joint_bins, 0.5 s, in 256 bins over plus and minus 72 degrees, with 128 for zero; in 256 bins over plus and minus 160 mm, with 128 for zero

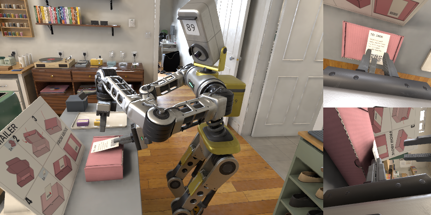R joints 72 -17 -106 86 -1 -100 15, 451 171 90, 97 6 -22, 22 1 97, 0. L joints 87 37 -71 93 82 -103 57, 502 177 166, 14 1 -99, 7 -100 0, 30. Torso joints 399. Base. Camera 348 918 574, -10 -91 -40, -100 9 4

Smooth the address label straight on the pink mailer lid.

128 128 128 128 128 128 128 1 128 128 128 128 128 128 128 70 128 128 128 128
